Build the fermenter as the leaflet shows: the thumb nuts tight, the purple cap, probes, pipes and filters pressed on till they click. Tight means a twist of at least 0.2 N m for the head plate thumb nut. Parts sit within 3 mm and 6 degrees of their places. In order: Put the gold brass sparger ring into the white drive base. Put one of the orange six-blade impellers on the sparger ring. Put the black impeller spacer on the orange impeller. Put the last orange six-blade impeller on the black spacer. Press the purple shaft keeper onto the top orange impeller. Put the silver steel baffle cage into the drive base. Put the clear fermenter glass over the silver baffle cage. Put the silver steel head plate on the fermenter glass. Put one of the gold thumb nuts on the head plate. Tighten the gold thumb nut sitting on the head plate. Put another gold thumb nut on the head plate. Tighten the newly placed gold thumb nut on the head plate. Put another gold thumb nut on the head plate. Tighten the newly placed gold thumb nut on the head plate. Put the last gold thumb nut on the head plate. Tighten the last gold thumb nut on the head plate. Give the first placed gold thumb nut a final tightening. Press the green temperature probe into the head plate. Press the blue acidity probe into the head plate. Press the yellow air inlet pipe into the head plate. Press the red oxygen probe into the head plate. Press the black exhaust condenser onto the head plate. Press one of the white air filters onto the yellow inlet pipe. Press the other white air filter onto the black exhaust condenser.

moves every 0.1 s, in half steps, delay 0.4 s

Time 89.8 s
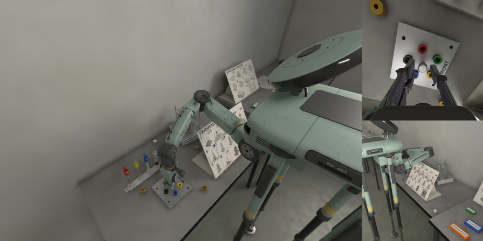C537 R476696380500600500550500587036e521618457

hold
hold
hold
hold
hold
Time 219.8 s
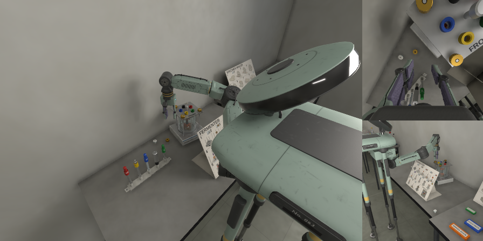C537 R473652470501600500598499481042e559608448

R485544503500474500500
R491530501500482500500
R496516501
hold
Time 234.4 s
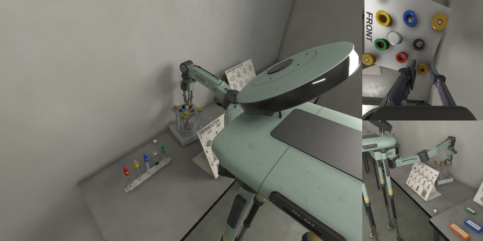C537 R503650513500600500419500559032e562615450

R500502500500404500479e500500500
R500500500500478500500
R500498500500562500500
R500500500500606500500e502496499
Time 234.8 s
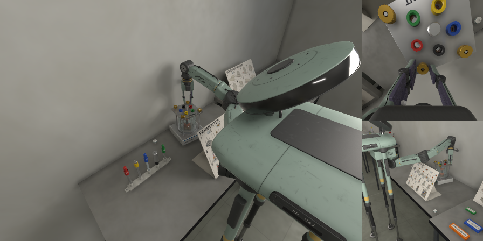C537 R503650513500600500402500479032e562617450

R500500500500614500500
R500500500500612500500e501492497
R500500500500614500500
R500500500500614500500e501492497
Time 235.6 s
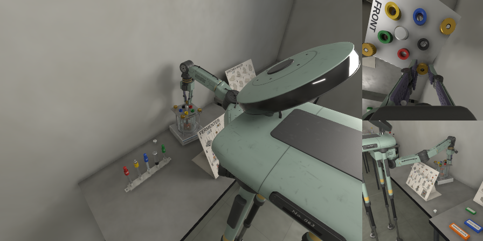C537 R503650513500600500420500560024e562616450

R500500500500610500500
R500500500500614500500e499492498
R500500500500614500500e499490496
R500500500500612500500
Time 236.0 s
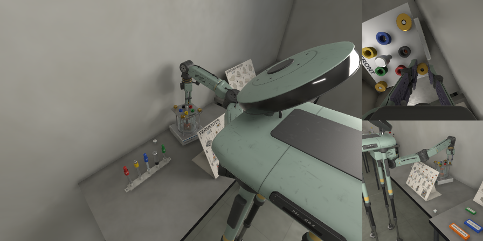C537 R503650513500600500490500600024e562614450

R500500500500612500500e499488496
R500500500500610500500
R500500500500614500500e501488494
R500500500500612500500
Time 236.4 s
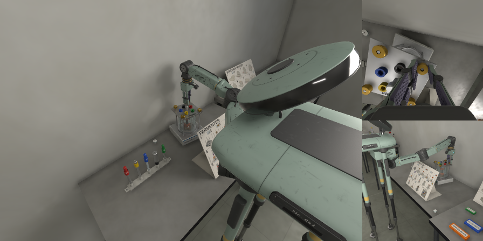C537 R503650513500600500568500574024e562612449

R498500501501612502500e501486494
R498500501500614500500
R498500501500612500500
R500500500501612502500e502486496
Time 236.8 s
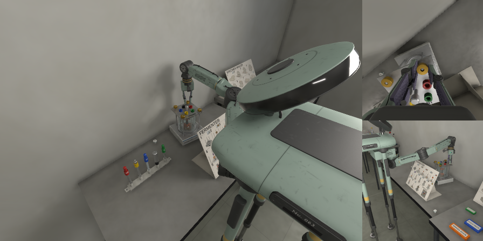C537 R503650513500600500600500501024e562610448

R500500500500612500500
R500500500500614500500e497482492
R500500500502612499500
R501500502500612500500e495484496
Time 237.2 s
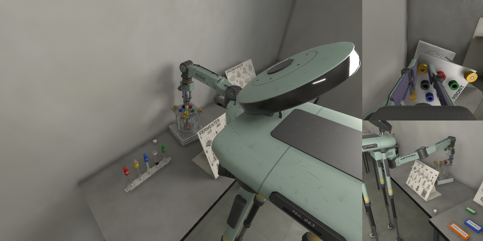C537 R503650513500600500568500427024e562608447

R501500502500604500500
R501500502502566499500
R500500500500524500500
hold
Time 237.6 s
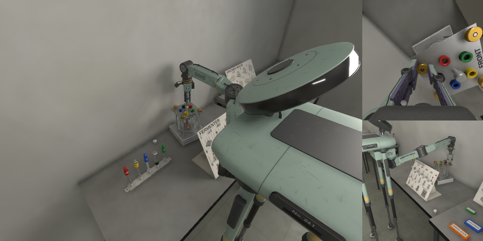C537 R503650513500600500492500400024e561604446

hold
R501500502500454500510e500502500
R501500502500408500508
R501500502502388499500
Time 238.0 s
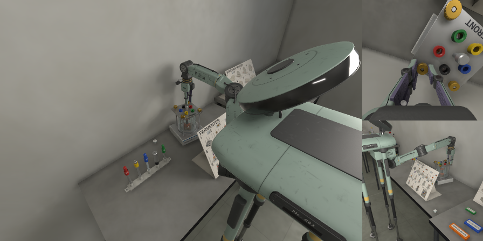C537 R503650513500600500453500411024e561603445

R500502500500386500500e503514505
R499500498500386500500
R499500498500386500500
R500500500500390500500e502514506
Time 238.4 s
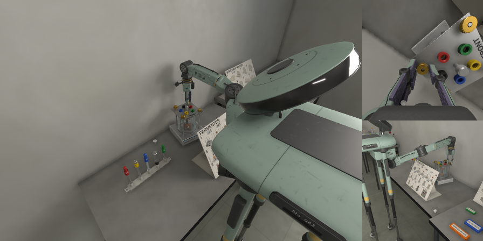C537 R503650513500600500494500400032e561604446

R500500500500390500500
R500500500500388500500e499508503
R500500500500384500500
R500500500500388500500e499508503
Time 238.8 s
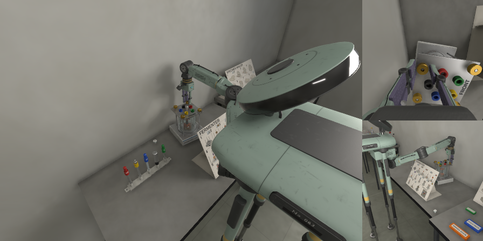C537 R503650513500600500571500429032e562607447

R500500500500388500500
R500500500500386500500e499508503
R498500501502388499500
R500500500502388499500
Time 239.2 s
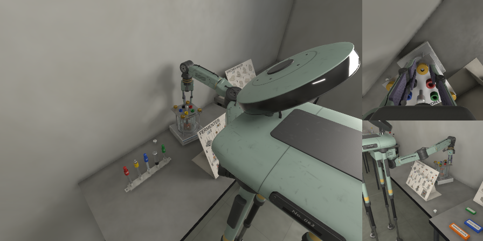C537 R503650513500600500600500503032e562610448

R500500500500388500500e501506502
R500502500500386500500
R500500500500388500500
R500500500500388500500e498508504
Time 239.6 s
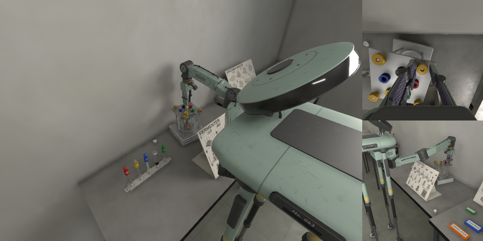C537 R503650513500600500565500576032e562612449

R500500500500388500500
R500500500500388500500e498504501
R500502500500386500500
R500500500502388499500
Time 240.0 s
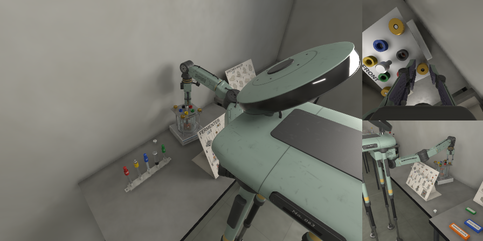C537 R503650513500600500488500599032e562614450

R500500500502388499500e499504503
R500500500500388500500
R500500500500386500500e500500500
R500500500500390500500
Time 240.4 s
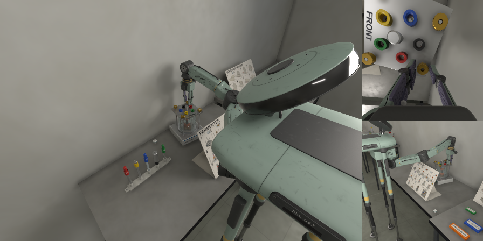C537 R503650513500600500418500558032e562616450

R500500500500402500479
R500500500500480500500
R500500500500562500500e502494499
R500500500500604500500
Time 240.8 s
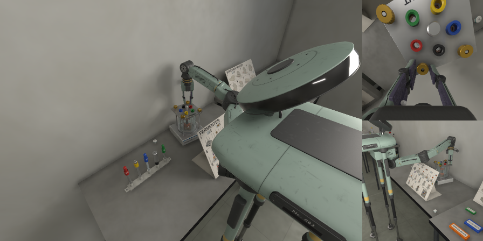C537 R503650513500600500402500480032e562617450

R500500500500614500500e501490497
R500500500500614500500
R500500500500614500500e501490497
R500500500500612500500
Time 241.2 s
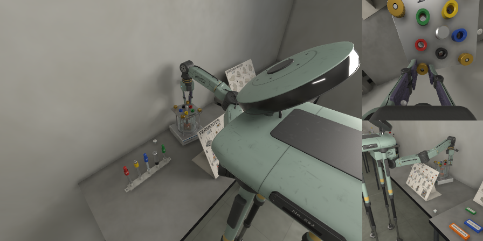C537 R503650513500600500402500481025e562617451

R500500500500612500500
R500500500500614500500e501492497
R500500500500614500500
R500500500500614500500e499486496
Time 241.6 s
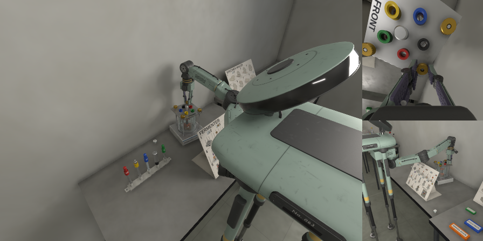C537 R503650513500600500420500560024e562616450

R500500500500610500500
R500500500500610500500
R500500500500614500500e501492497
R500500500500612500500
